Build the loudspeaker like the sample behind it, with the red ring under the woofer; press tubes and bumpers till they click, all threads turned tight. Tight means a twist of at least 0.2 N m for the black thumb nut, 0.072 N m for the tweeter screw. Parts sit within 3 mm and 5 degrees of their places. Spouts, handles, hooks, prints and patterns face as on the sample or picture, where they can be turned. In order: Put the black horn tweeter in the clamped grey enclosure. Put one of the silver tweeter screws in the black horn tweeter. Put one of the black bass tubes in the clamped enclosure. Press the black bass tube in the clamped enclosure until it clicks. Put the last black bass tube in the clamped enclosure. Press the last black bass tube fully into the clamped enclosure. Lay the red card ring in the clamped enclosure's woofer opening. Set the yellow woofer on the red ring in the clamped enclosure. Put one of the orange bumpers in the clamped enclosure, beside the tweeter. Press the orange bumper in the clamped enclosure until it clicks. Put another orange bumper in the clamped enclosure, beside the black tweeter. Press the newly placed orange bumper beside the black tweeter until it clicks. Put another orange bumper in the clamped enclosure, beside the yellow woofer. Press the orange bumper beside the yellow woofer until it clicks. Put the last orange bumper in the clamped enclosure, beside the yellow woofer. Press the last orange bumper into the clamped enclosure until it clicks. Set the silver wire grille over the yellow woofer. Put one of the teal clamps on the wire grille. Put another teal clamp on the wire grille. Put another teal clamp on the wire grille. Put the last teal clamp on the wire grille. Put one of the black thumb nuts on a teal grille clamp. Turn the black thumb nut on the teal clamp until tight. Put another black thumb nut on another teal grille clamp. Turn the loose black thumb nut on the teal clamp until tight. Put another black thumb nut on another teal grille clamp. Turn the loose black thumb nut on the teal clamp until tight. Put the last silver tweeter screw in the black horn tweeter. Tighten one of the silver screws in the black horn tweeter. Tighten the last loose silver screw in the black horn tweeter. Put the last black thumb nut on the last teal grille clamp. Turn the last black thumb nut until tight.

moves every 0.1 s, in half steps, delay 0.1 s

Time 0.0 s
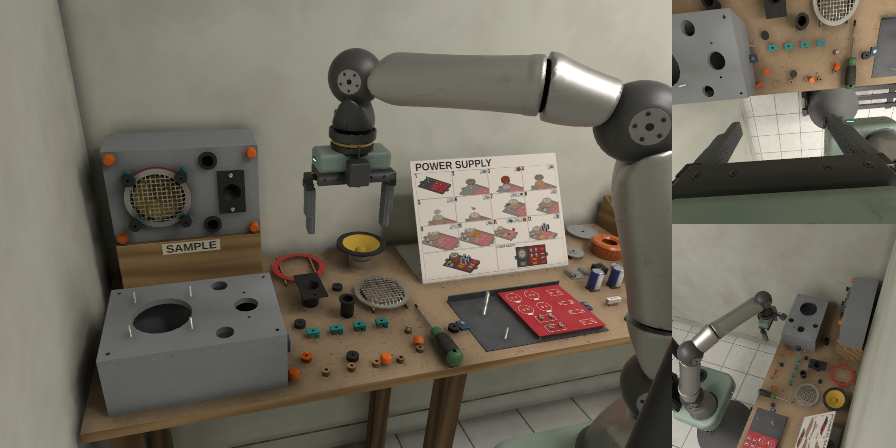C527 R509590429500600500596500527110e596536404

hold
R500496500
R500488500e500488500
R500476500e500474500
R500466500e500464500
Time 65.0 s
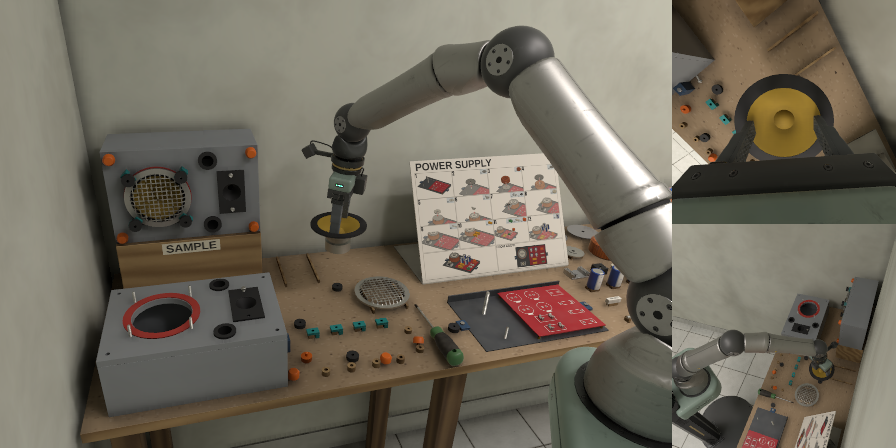C527 R504622495492600502522500597074e567523437

R446466422
R442468420
R438472421
R436474426
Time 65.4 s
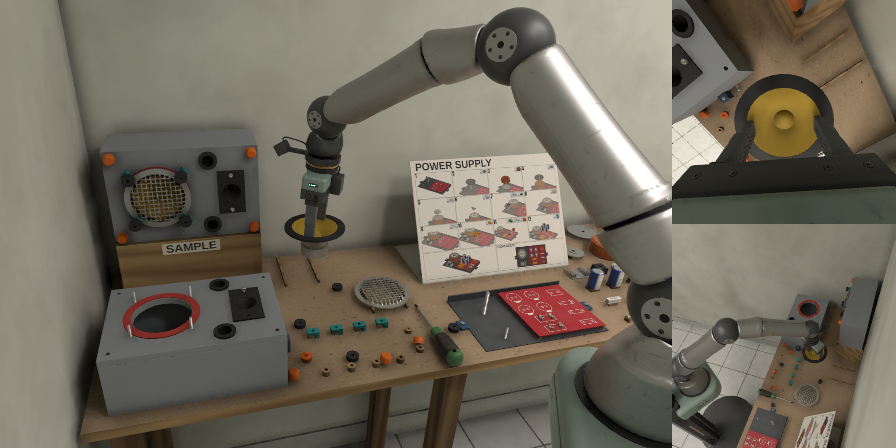C527 R492616480492600502522500597074e563519430

R433476425
R432476427
R429480430
R426484432
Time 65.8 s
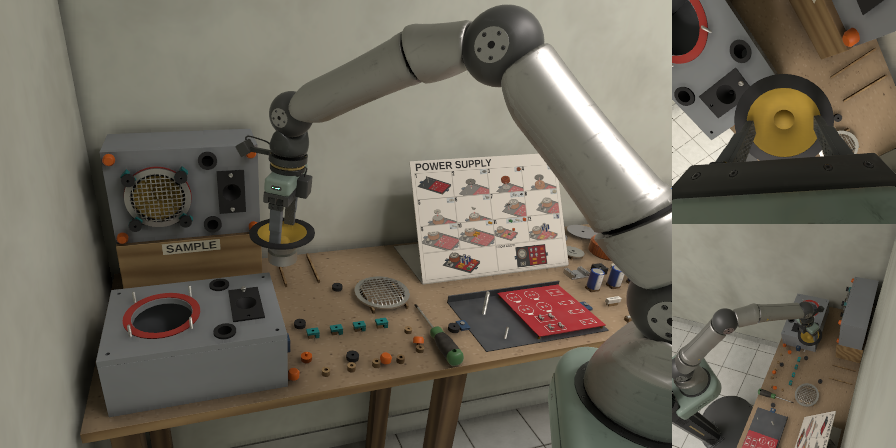C527 R475611461492600502522500597074e554519420

R425486434500502500500
R420488435
R420492438
R417496440
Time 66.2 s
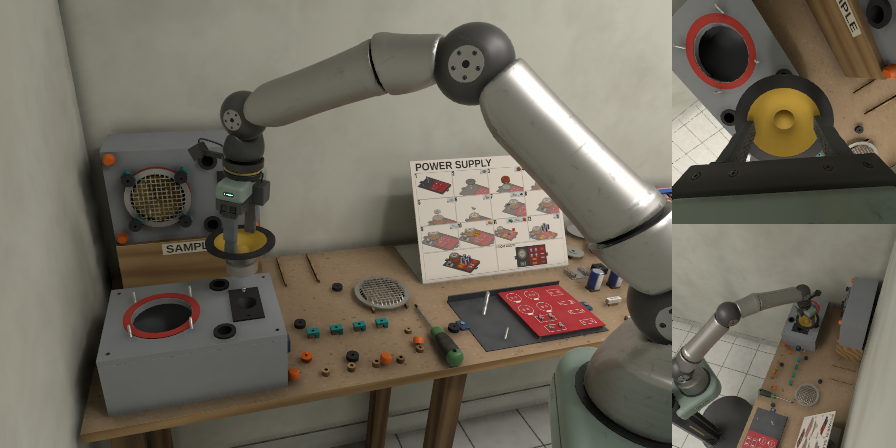C527 R457609447492600502523500597074e543525414

R417500443
R417506446
R420514452
R425524458
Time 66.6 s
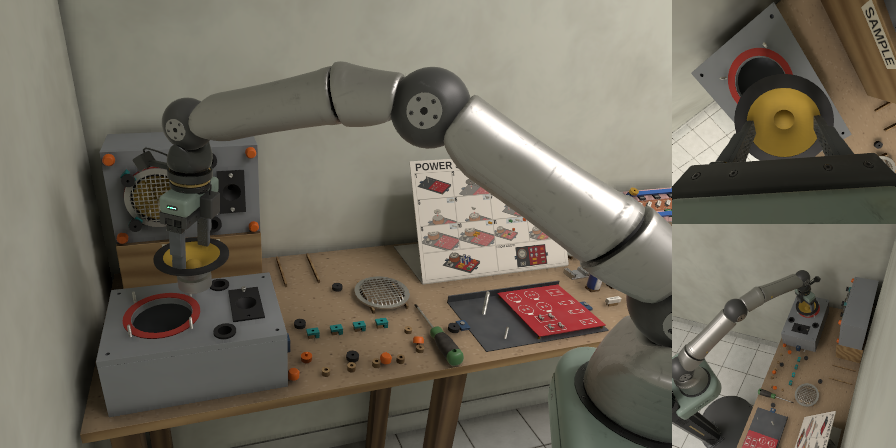C527 R441611436492600502523500597074e533536409

R444532470
R465534480500502503500
R482526492
R493516498
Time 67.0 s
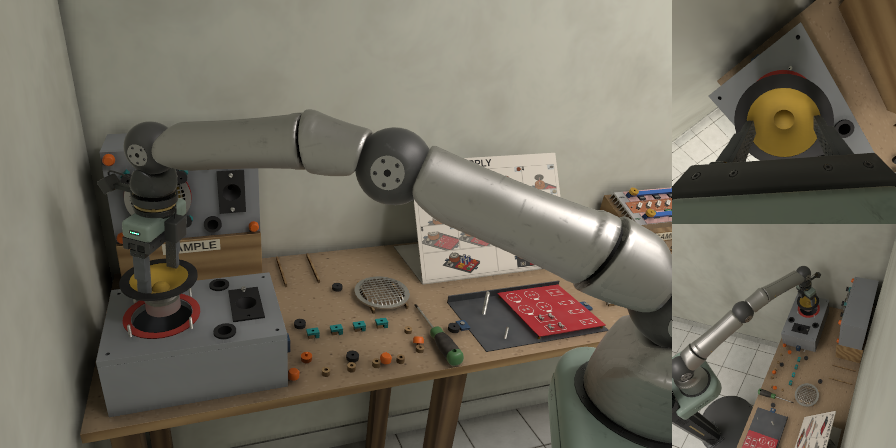C527 R430619430492600502524500597074e522556405

R500506500
hold
R500494500
hold
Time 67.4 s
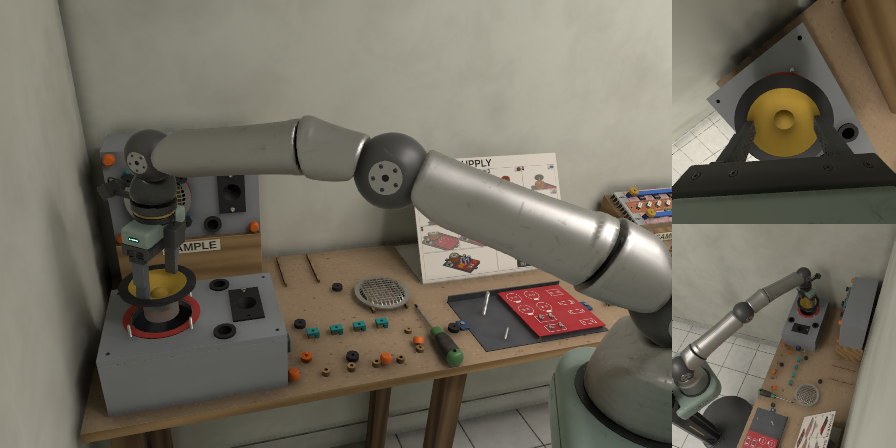C527 R430621430491600502524500597074e522556405

hold
hold
R500508500
R501520501
R503534500
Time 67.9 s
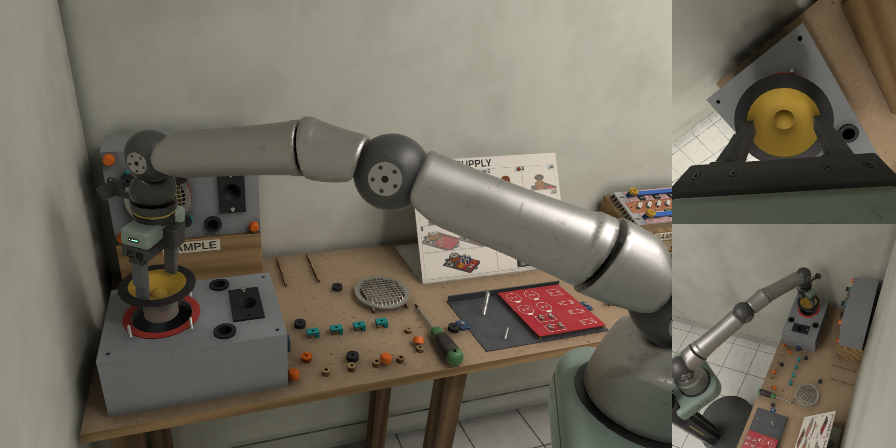C527 R430622430491600502524500597074e522556405

R501542499
R500546500
R500542500
R500528500
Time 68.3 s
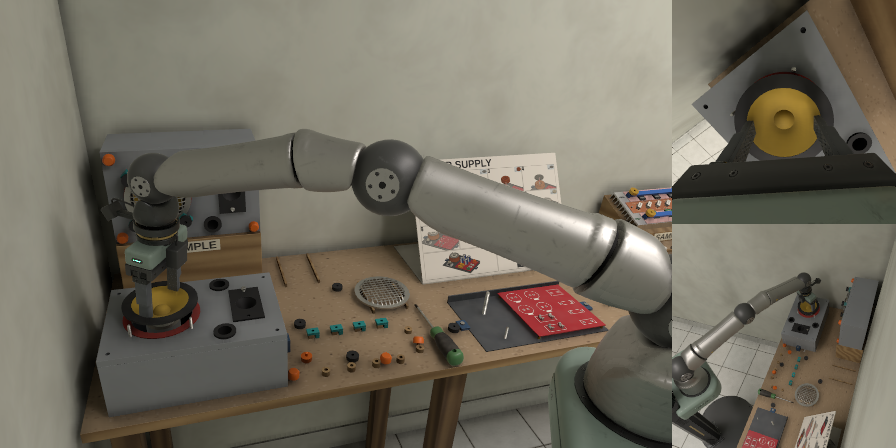C527 R430633430491600502524500597074e521560405

R500512500
R500504500
hold
hold
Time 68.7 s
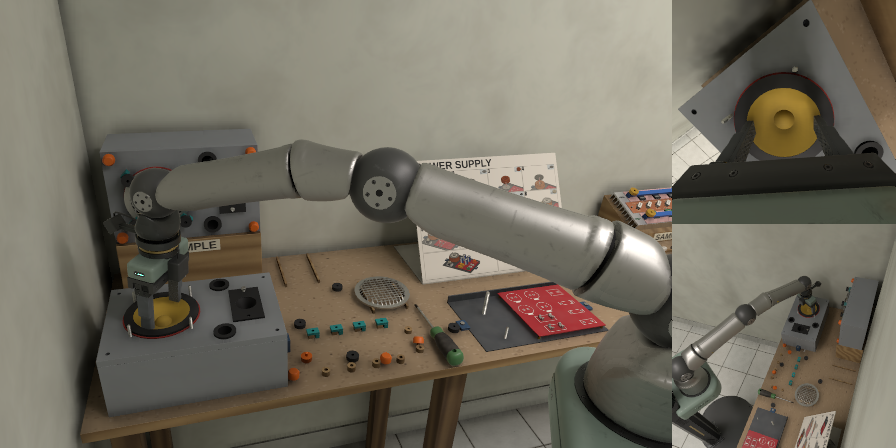C527 R430636430491600502524500597074e521561405

R501498499500500500494
hold
hold
hold
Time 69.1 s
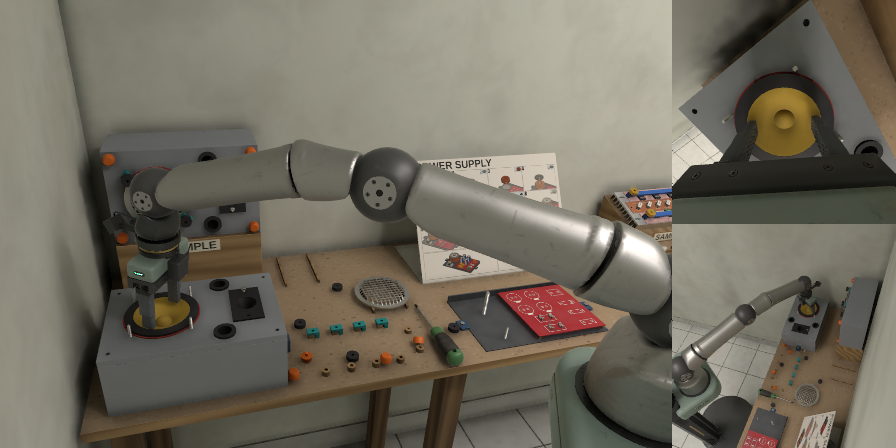C527 R430635430491600502524500597068e521561405

R501494501
R501478501
R507462502497492503500
R520448504494480508500
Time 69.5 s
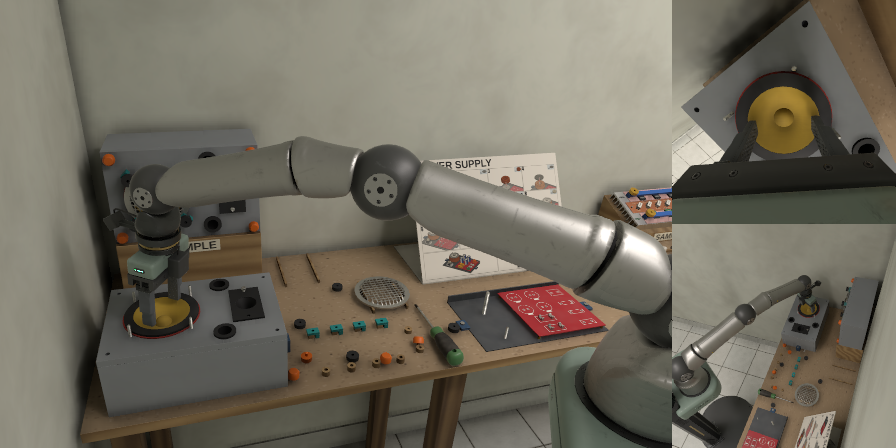C527 R430632430491600502523500597068e522557406

R539442507491474514495
R558448506491470517500
R573458508491468517475e586396551
R587470509491470517500
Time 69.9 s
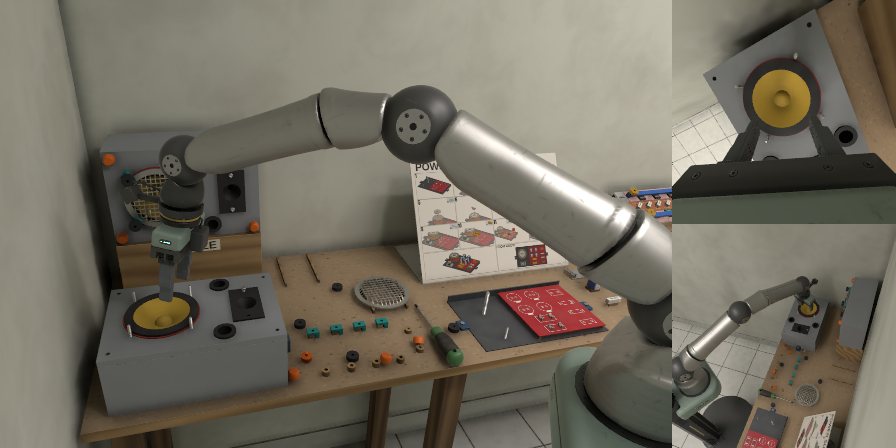C527 R440621431481598493502508600049e537533415

R596486512494470517491
R600498511494470517500
R600512511494472517500
R599524512495472518500
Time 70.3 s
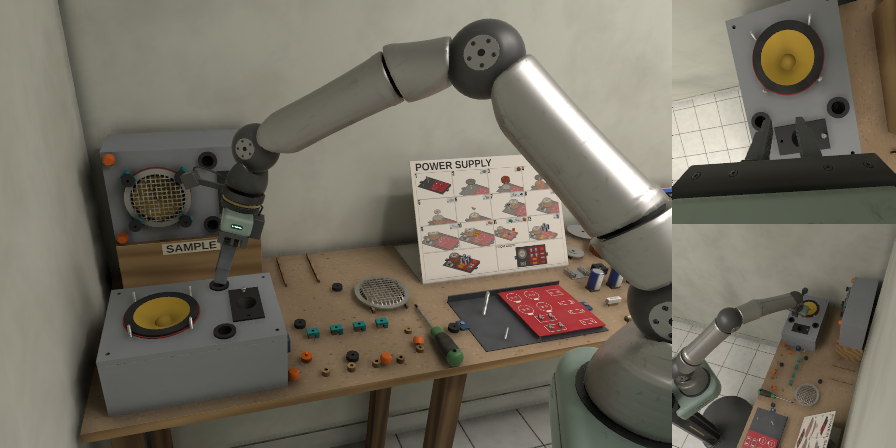C527 R459618433471594484481511598029e553521423

R594538510496472520500
R587552512496474520500
R577564510496474520500
R565576508498474521500
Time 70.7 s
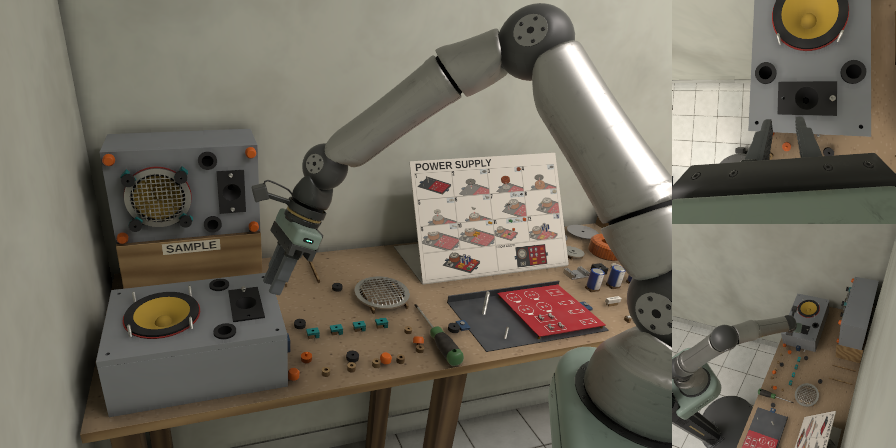C527 R482628436460588474457507590029e576521441

R552584506499476520500
R535588505499480517500
R521582502500486511500
R508570500
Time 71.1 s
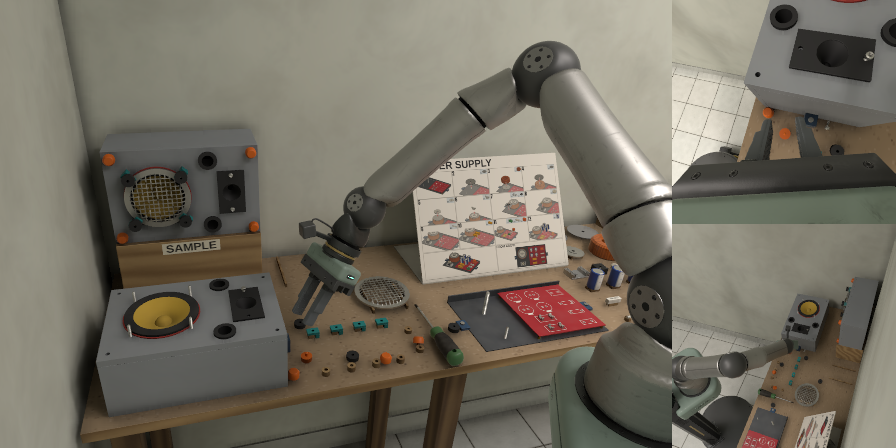C527 R492646437453582466442501581029e585538456

R503552500
R500534500
R501518501
hold
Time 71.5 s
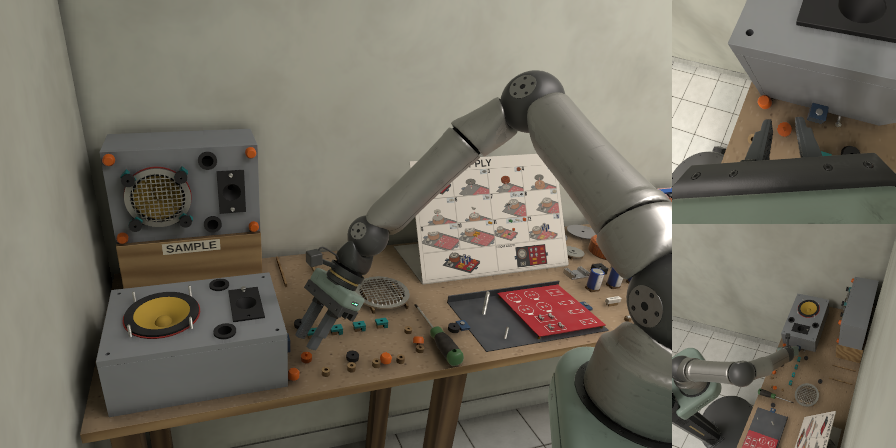C527 R493657437453581465441500581029e583544459

R500502500
hold
hold
R501510499
R500520497
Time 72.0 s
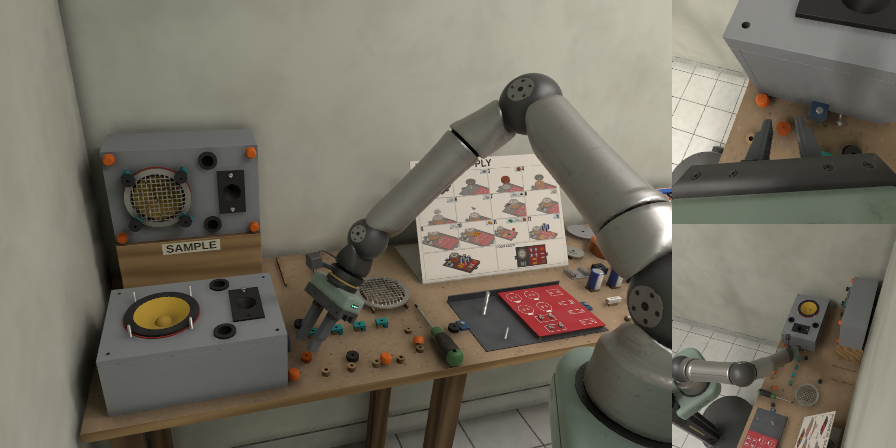C527 R493657437453581465441500581029e583545459

R499528499
R500530500
R500526500
R500518500
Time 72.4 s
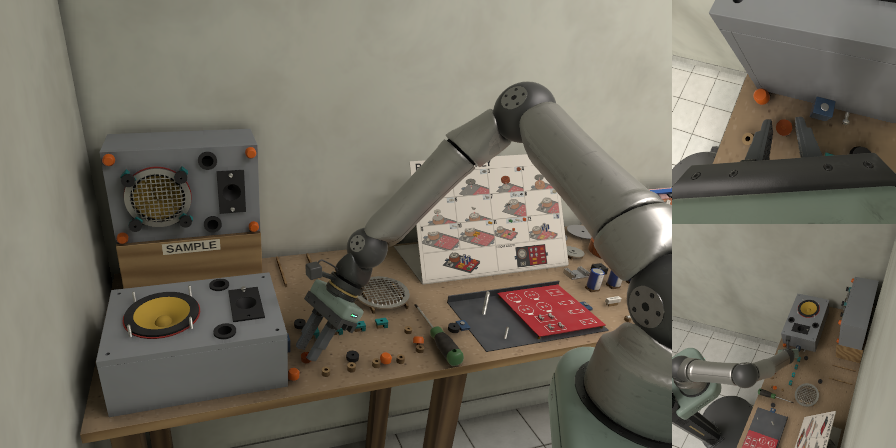C527 R493663437453581465441500581029e582549460

hold
hold
hold
R500500500499500501471
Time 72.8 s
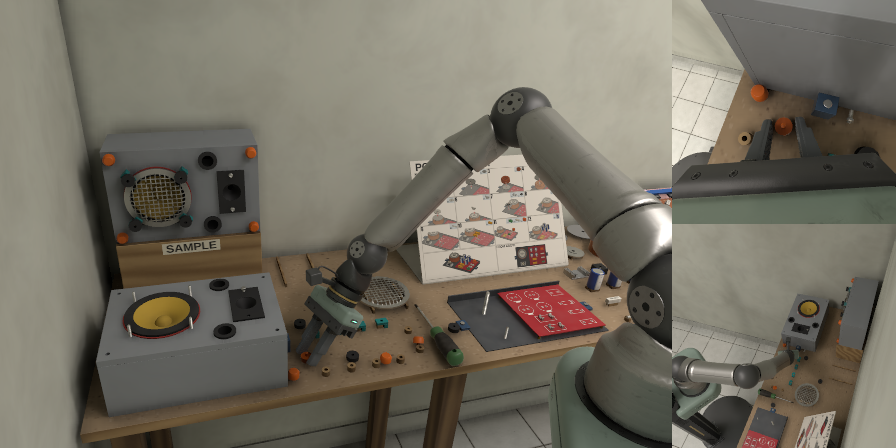C527 R493665437453581465441500581029e581551461

hold
hold
hold
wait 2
R500492500499502499500
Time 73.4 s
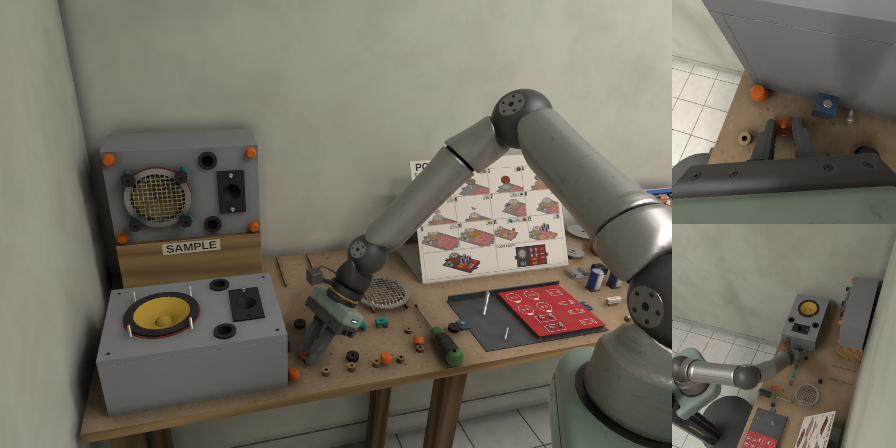C527 R493665437453581465441500581020e582551461

R500482500497504497500
R500482500490508490500
R501488501485514484500
R501490501484518480500
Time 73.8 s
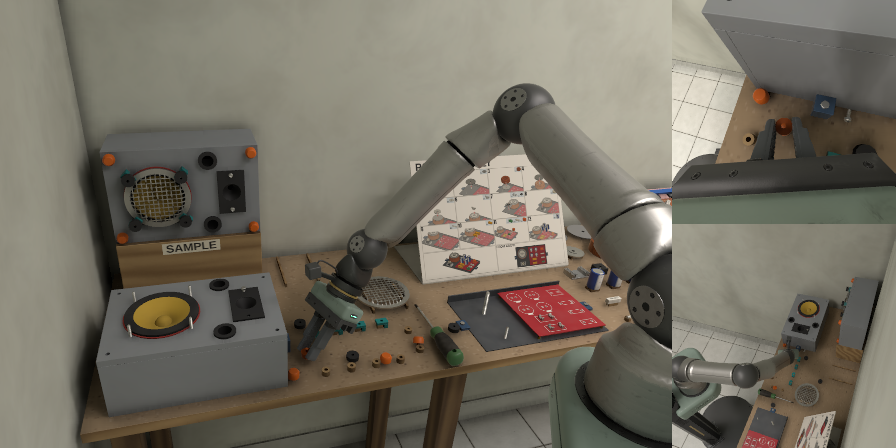C527 R493662437455581463445508583020e580548460

R501490501481520477500
R501490501481520477500
R503490503484520477500
R504492502482520475500
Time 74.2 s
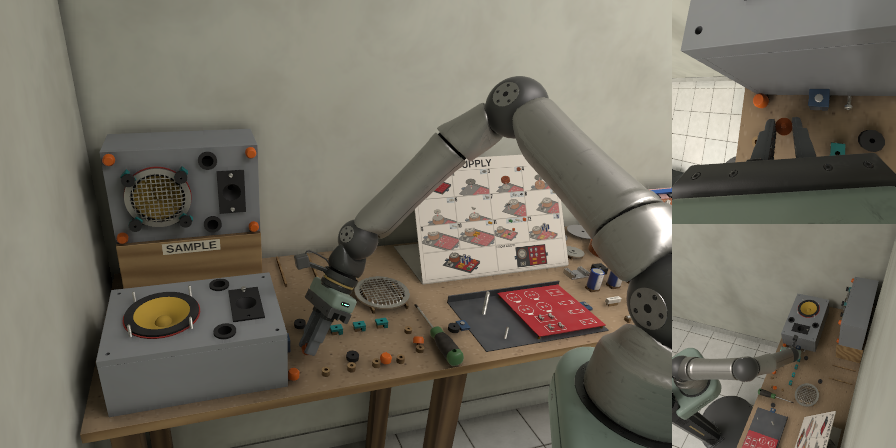C527 R493660437462583458460526588020e577545457

R504494502482520475500
R506494503484520477500
R504492502485520475500
R504494504485520475500
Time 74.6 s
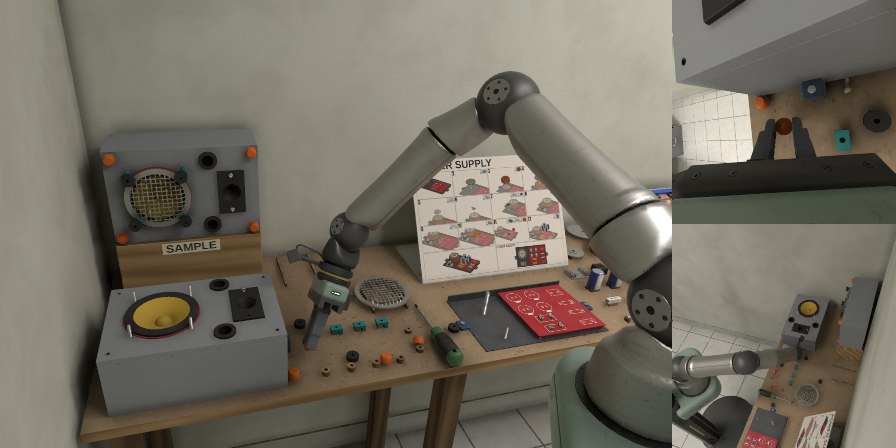C527 R494658438472583452483545588020e570543453

R506496503487520474500
R506496503487520474500
R504496502487520474500
R506498503485520473500
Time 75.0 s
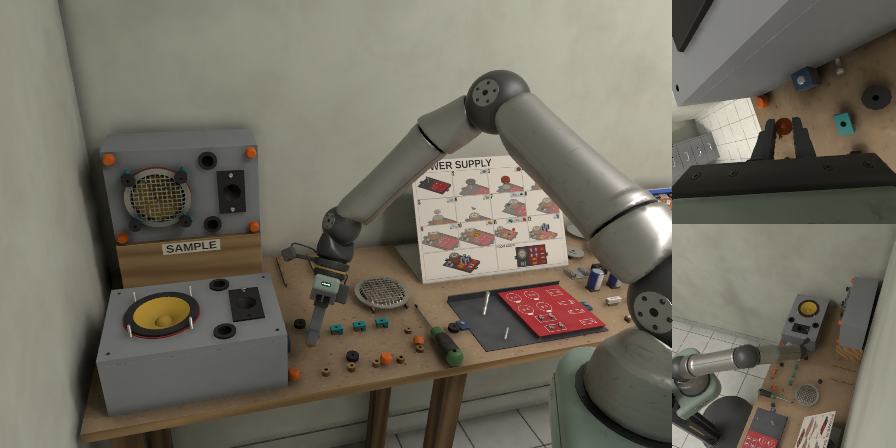C527 R495657439480582447507555583020e565543450

R506498503488520473500
R506498503488520473500
R506498503490518471500
R506500503490518471500
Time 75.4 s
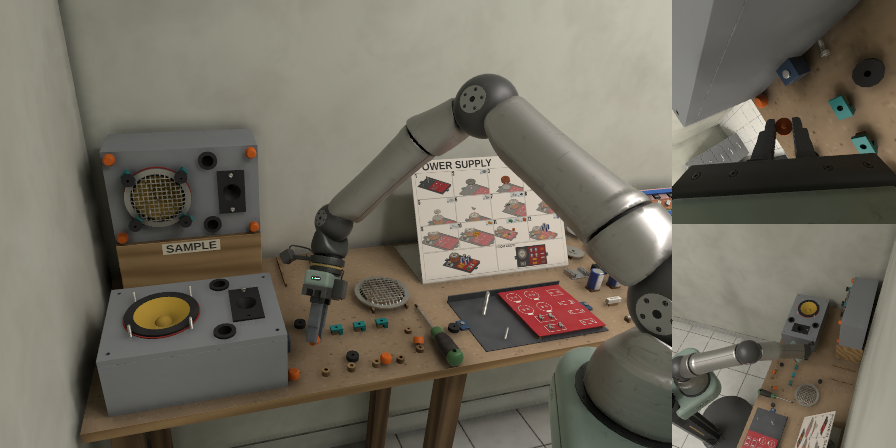C527 R497656439489580441532559574020e560545448

R506500503491518473500
R507502504493520471500
R506502503493520471500
R506502503493518471500
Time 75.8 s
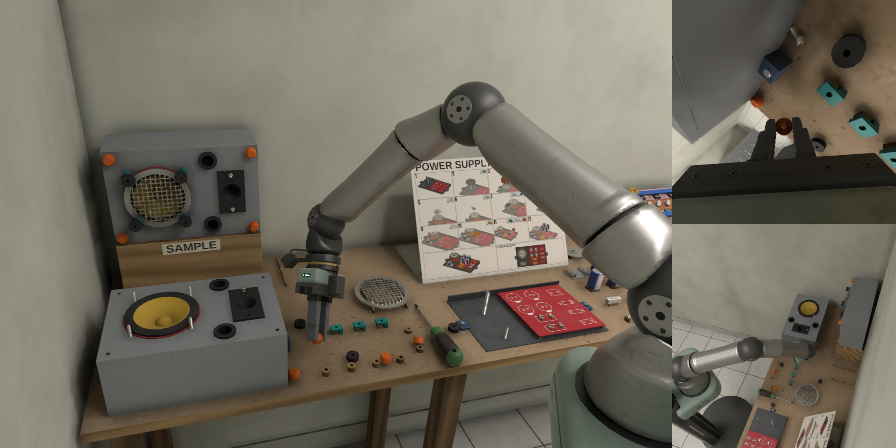C527 R498656440497578437552555565020e557547447

R506504503491518470500
R504506502493518469500
R504506502494516470500
R506506503494516470500
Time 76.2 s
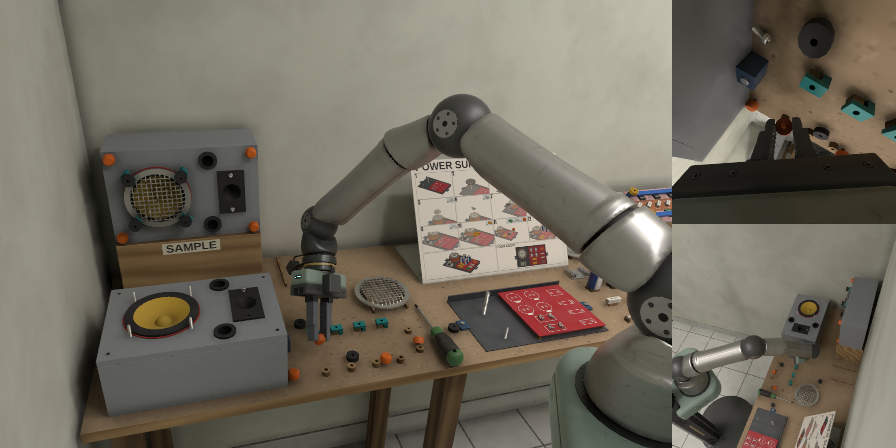C527 R499657441505574432572544553020e552552445

R504506502495518469500
R504506502495516469500
R503508503497516470500
R503510503497516470500
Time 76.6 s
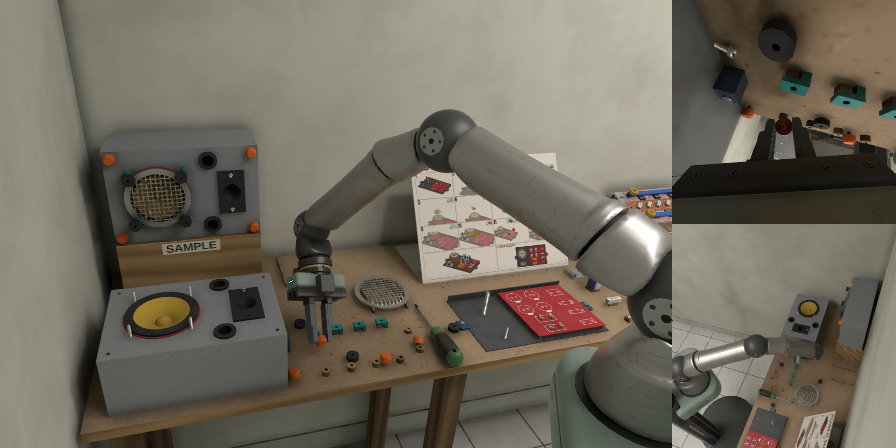C527 R500659441514568428588524540020e546560444

R503508500497514470500
R501508499498512474500
R501508501499510479500
R501512501499506484500
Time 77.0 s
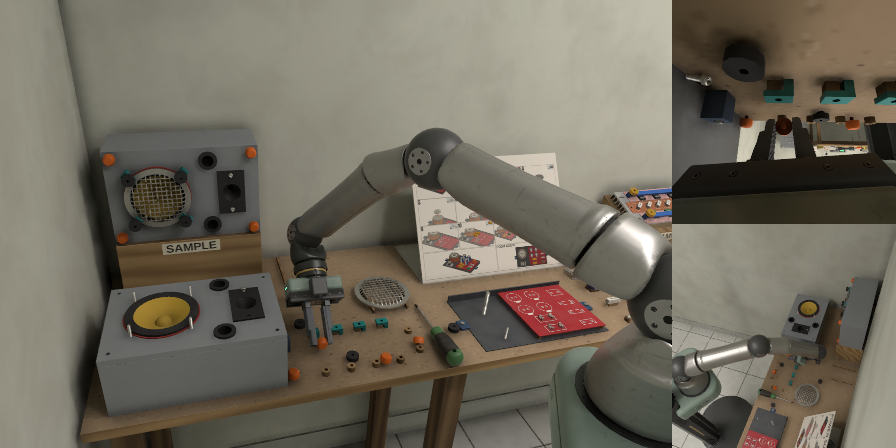C527 R500660441520563425595507531020e544565443

R500518500
R500518500
R500514500500502500500
hold
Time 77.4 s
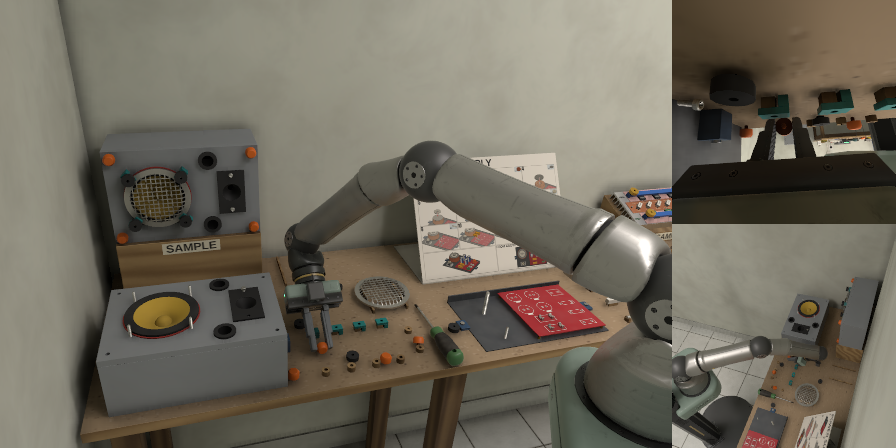C527 R501664442522562424596500528020e542570443

hold
hold
R500500500500500500510
R500500500500500500509
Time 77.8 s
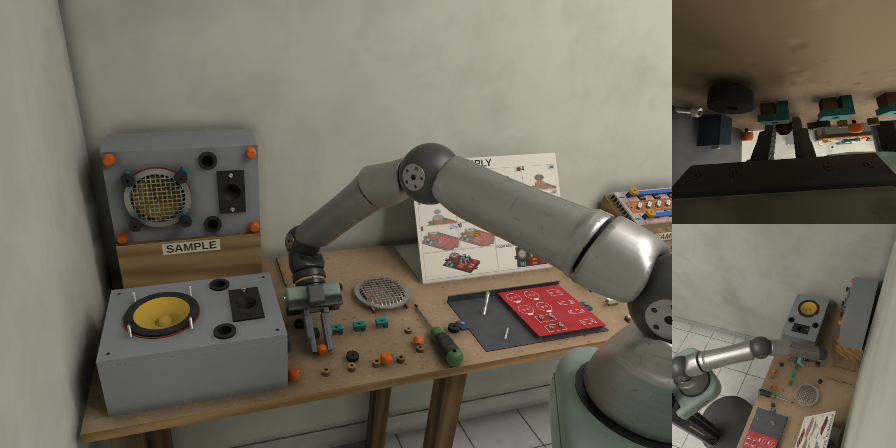C527 R501665441521561424596500527021e542570443

hold
hold
R500496500503500500500
R500490500504500502500
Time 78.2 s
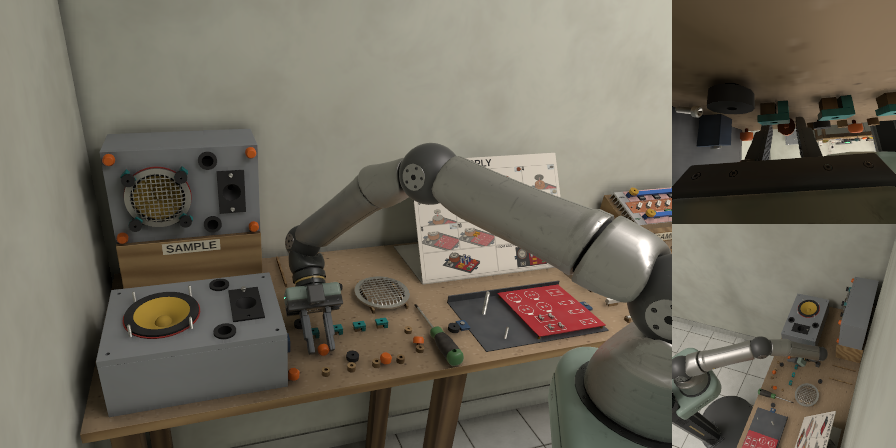C527 R501665441521561424596500527029e542570443

R500486500511498503500
R501486501521500505500
R500484500527500508500
R500484500531500510500
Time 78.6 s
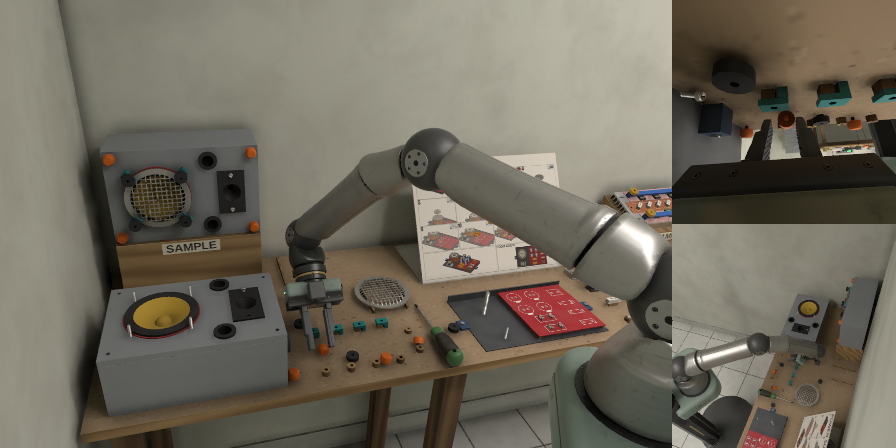C527 R501662441519571432596500527029e543557439

R499484499534500510500
R501482499534500510500
R501484499534500510500
R499486499534500510500
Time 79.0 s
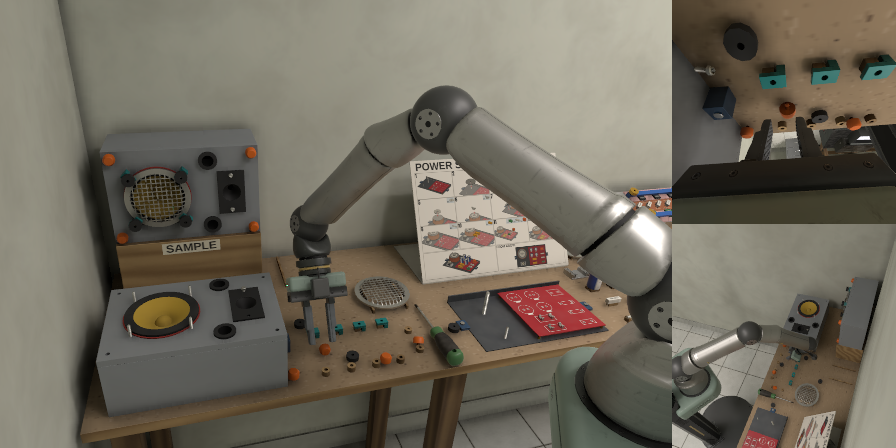C527 R501658441514585449596500527029e543544433

R499488499534498510500
R501492499534500510500
R501494499534500510500
R500496497532500508500
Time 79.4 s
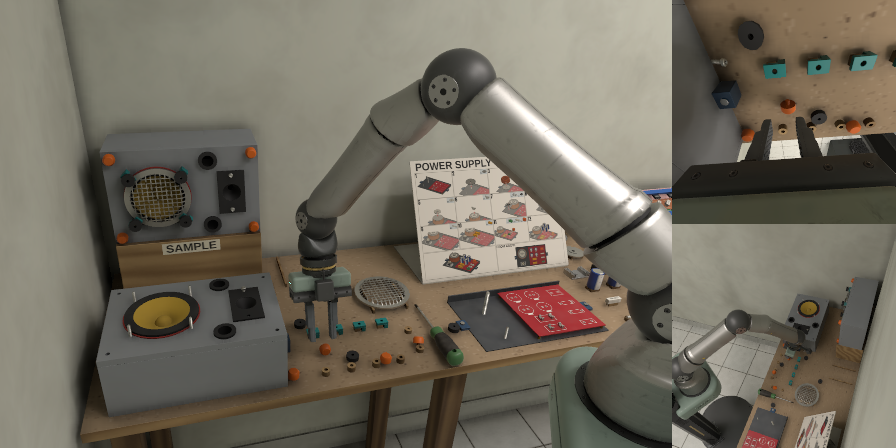C527 R501656441506597477596500528029e544528420

R499498499532500508500
R500500500532500508500
R500502500527500508500
R500504500521500508500
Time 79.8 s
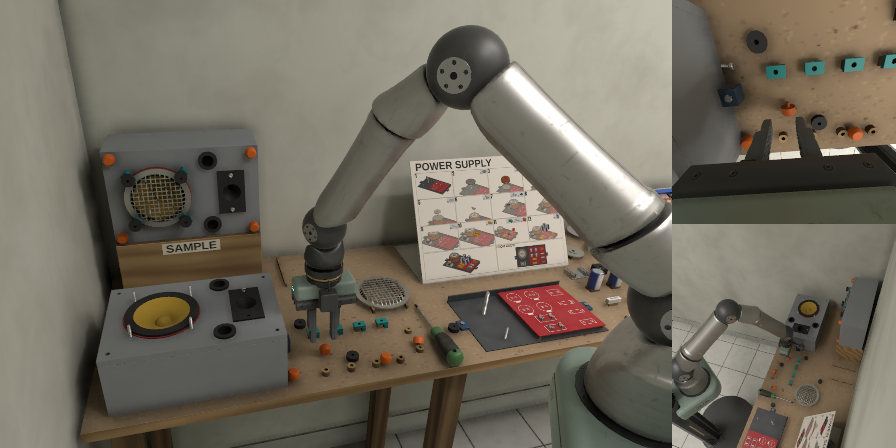C527 R501655440500600501596500528029e542522408

R500508500515500505500
R500512500
R500512500
R500506500
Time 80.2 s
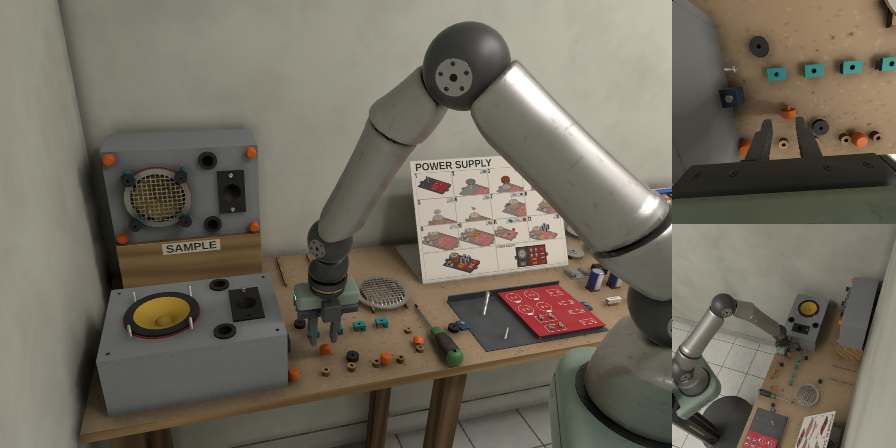C527 R501658441497599510596500528029e540523404

hold
hold
hold
R506508503
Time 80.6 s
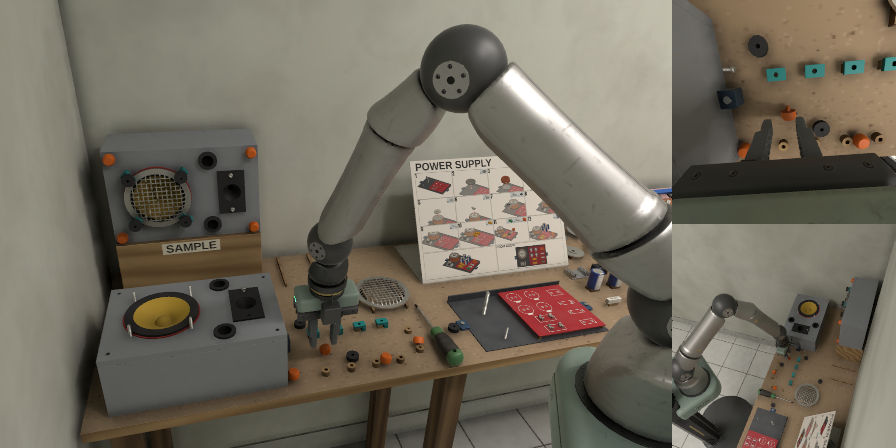C527 R501658440497600509596500528029e540523404

R508518506501502499500
R507526504
R504528502
R501524501
